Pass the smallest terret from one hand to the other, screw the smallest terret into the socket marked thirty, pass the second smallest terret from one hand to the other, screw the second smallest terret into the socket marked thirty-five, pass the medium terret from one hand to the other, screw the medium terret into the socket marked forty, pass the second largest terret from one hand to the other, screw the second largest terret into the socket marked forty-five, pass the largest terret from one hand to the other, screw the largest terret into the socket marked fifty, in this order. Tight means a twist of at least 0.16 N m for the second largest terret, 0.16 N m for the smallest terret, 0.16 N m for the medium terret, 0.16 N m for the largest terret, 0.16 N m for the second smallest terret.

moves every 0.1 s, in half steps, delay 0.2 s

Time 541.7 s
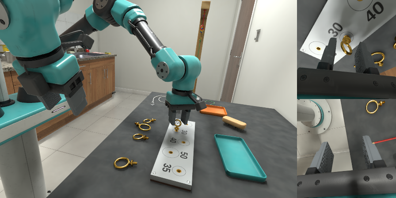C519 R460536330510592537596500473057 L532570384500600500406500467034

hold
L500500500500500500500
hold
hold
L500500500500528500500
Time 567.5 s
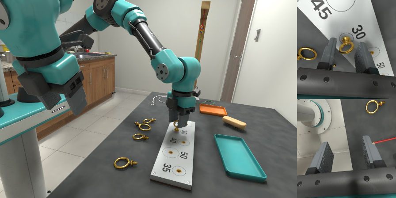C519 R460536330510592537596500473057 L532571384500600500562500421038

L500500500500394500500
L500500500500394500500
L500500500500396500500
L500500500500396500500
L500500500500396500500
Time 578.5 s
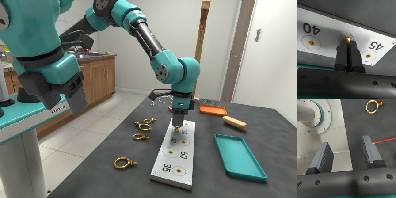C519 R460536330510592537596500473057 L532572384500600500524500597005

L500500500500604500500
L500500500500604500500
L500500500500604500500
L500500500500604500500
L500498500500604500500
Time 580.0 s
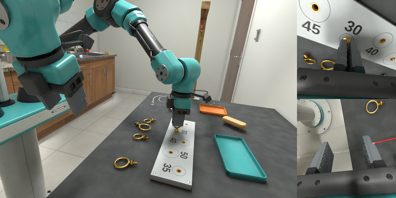C519 R460536330510592537596500473057 L532572384499600500492500400005

L500498500500556500500
L500500500500522500500
hold
hold
hold
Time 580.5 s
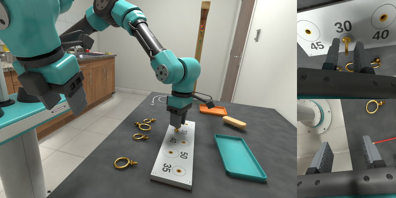C519 R460536330510592537596500473057 L532572384500600500439500421028

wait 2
L500500500500486500510
L500500500500466500500
L500500500500438500500
L500500500500414500500
L500500500500406500500
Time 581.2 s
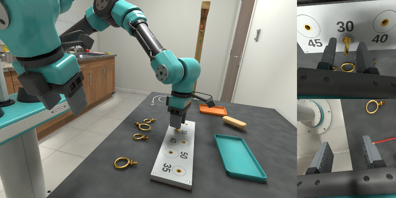C519 R460536330510592537596500473057 L532572384500600500455500411038

L500500500500402500500
L500500500500402500500
L500500500500402500500
L500500500500402500500
L500500500500404500500
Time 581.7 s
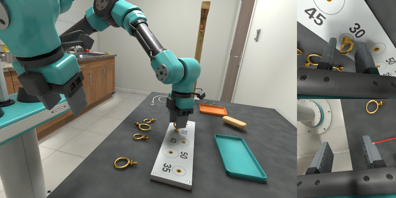C519 R460536330510592537596500473057 L532572384499600500543500410038

L500500500500402500500
L500500500500404500500
L500500500500404500500
L500500500500404500500
L500500500500402500500
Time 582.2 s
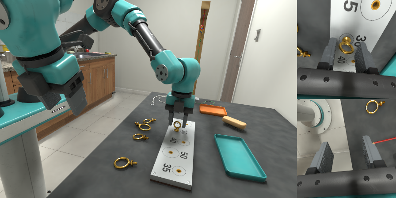C519 R460536330510592537596500473057 L532572384500600499598500480038

L500500500500410500462
L500500500500442500500
L500502500500476500500
L500502500500492500500
hold
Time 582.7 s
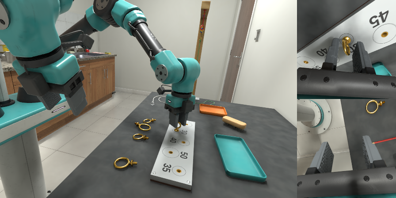C519 R460536330510592537596500473057 L532572384500600500586500551024

hold
hold
hold
hold
L500500500500544500500
L500500500500588500500
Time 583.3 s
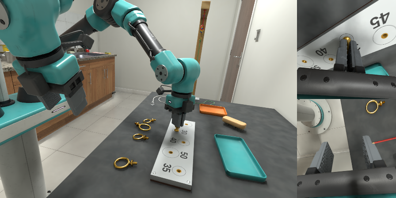C519 R460536330510592537596500473057 L532572384500600500585500552005

L500500500500604500500
L500500500500604500500
L500500500500604500500
L500500500500606500500
L500500500500604500500
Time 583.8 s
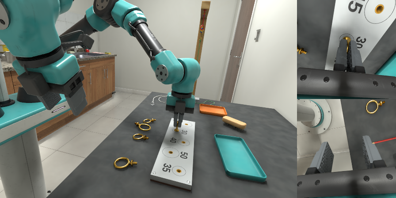C519 R460536330510592537596500473057 L532572384500600499596500472005

L500500500500602500500
L500500500500606500500
L500500500500604500500
L500500500500588500500
L500500500500570500500
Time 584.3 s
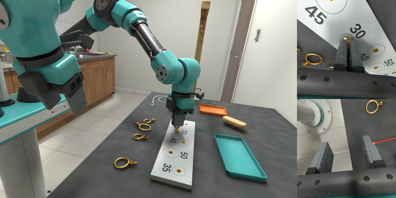C519 R460536330510592537596500473057 L532572384499600500529500404005

L500500500500554500500
L500500500500542500500
L500500500500530500500
L500500500500522500500
hold
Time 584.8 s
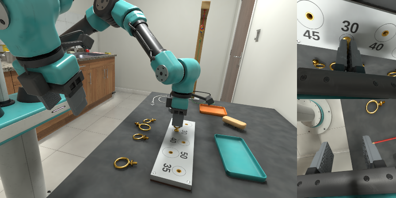C519 R460536330510592537596500473057 L532572384499600500474500403005

hold
L500500500500502500500
hold
L500500500500502500517
hold
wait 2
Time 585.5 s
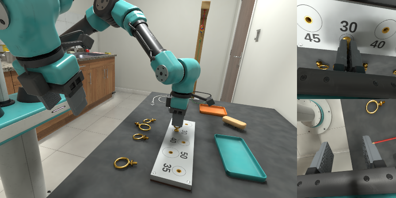C519 R460536330510592537596500473057 L532572384499600500468500405005

hold
hold
L500490500
L500478500
L499462502
L494454506501496498540
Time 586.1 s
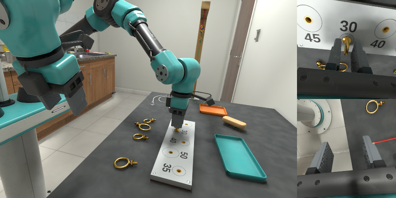C519 R460536330510592537596500473057 L532572384499600500467500405022

L481454521499486496540
L468464540501476492540
L452476558501466490500
L440490571500458487500
L436498574499456485500
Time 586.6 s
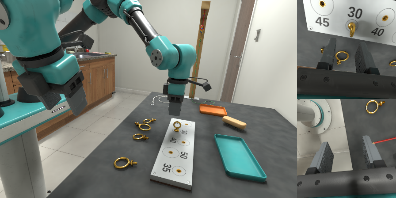C519 R460536330510592537596500473057 L528561389503600500477501403043

L443508568498460487500
L459522550499470491500
L473534533497480495500
L487534515499490497500
L496526505
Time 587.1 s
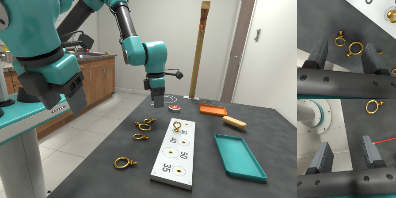C519 R460536330510592537596500473057 L513562407515599503513501401065

L498514499
L500504500
hold
hold
L503504499500500500465
L503510499
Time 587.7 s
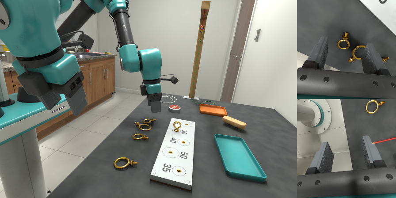C519 R460536330510592537596500473057 L512567409516599503518500402065

L504520501
L506526502
L508532502500502500500
L506534502
L506534502
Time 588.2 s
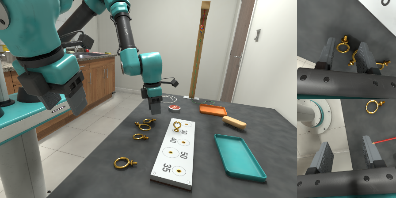C519 R460536330510592537596500473057 L513571409515599503518500402038

L506530502
L504526501
L504520501
L502514501
hold
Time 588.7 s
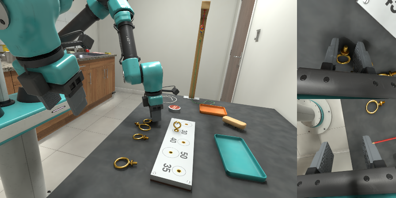C519 R460536330510592537596500473057 L514580409515599503517500401030

L500504500
hold
L500500500500500500470
hold
hold
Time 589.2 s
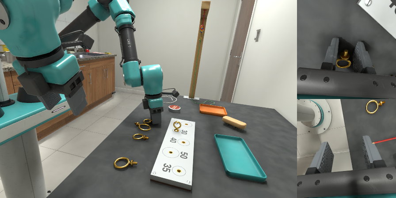C519 R460536330510592537596500473057 L514582409516599503517500401030

hold
hold
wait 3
L500492500
L500482500
L501468498498500499500
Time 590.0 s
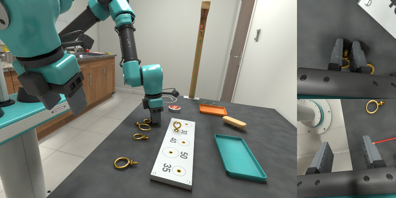C519 R460536330510592537596500473057 L514582409516599503517500401016

R502500501 L499456496496496501500
R512498510503500499500 L497452491490488505500
R524498522507500498500 L493456481482478509500
R544496539511500497500 L491460470472468514500
R564496556516500495500 L489468463466458521500
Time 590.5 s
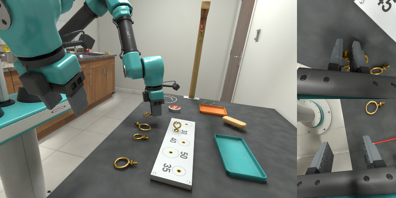C519 R461536330511592538596500473057 L514573408514599499521496402016

R577494567519500493500 L487472460462454526500
R583492570521500494500 L487470456461452530500
R584492573523500493500 L487470456464452535500
R586494574523500493500 L487470456464454539500
R580494572521502494500 L487470456466456542500
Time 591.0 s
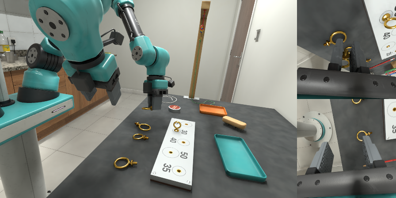C519 R479534346514585551596500473057 L511563398501596471559476423016

R578496571521502494500 L488468458470458543500
R565506565517500493500 L489470461471462543500
R549518558512500495500 L490474465475468540500
R531528548 L493482477482478530500
R518534537 L495490488490488520500
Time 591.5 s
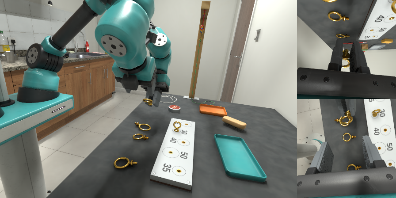C519 R500534366518573566596500473057 L507555386486579441591488462016

R509526526 L497496495494494511500
R505518518
L500500500
R499502502
hold
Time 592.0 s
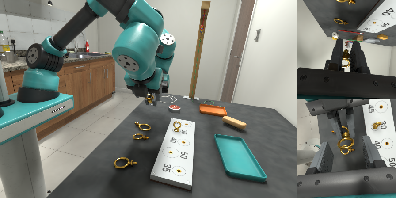C519 R504541375519571568596500473057 L506552382481570432596500473016

hold
R502502501501500498492
R501504503
R500508506
R501512511501498498500
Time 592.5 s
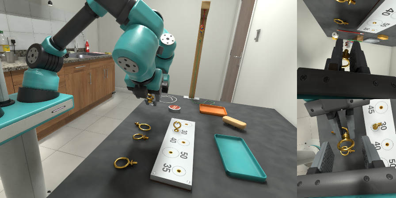C519 R505541376520571568596499473050 L506552382481570432596500473016

R503514511499498497500
R503512511
R501510509
R501506504501500498500
hold
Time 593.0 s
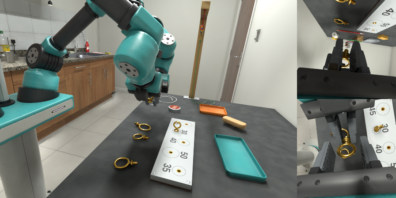C519 R505544379520571568596498474049 L506552382481570432596500473016

R500500500
hold
R500500500500500500460
R500500500500500500460
R500500500500500500460
R500500500500500500462
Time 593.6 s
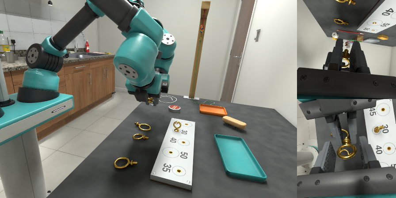C519 R505545379520570568596497474042 L506552382481570432596500473016

hold
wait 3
L500500500500500500518
hold
hold
hold
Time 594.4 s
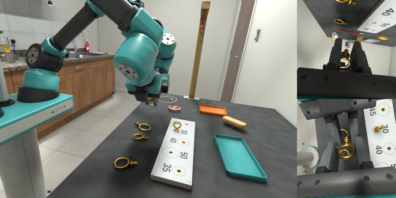C519 R505545379520570568596497474034 L506552382481570432596500473024

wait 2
R501500498 L503500505
R499496496 L504498514
R504496482495502503500 L507496532501502498500
R509498465489506509500 L511492552502504494500
R520508443478510516500 L508488566504512487531
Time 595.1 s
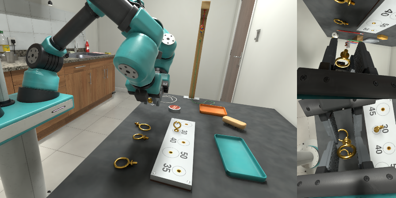C519 R505544378520570568596497474034 L507552384481570432596500473034

R531518424468516521500 L500484571509526473500
R539528412460520525500 L491484575514538462500
R542532406456524526500 L480482576517550453500
R546536401454526525500 L475480578521560448500
R546536401453526523500 L475478578525564449500
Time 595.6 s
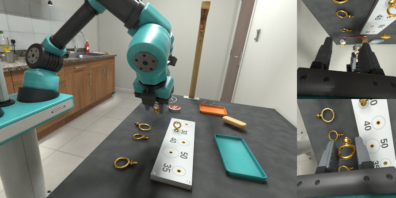C519 R511547361515587548592505462034 L507548401483578440588485456055

R542538413456524520500 L475478578525566453500
R538542426462522515500 L475478578526570458500
R530546446472516508500 L475478578529572463500
R520548469484508503500 L475478578532572466500
R512542487493502502500 L474478576532570472500
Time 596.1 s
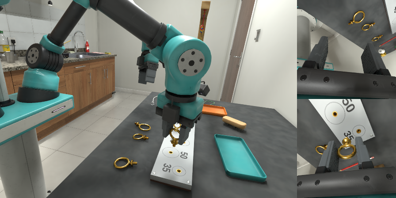C519 R523557337502600508580503440034 L500543423494594466535470411065

R508530496497500501500 L478480569530566478500
R504516499 L482482557526556483500
L488488538518536491500
L493494521510520495500
L497498510
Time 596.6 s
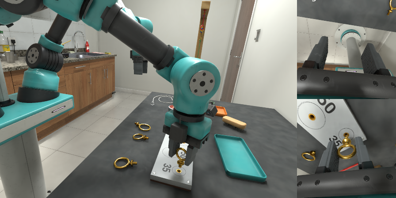C519 R527567333500600501578500437034 L494537442505600493469495405065

hold
L500500500500500500500
hold
R496504499500502500500
R493508496
R495510496501502498500
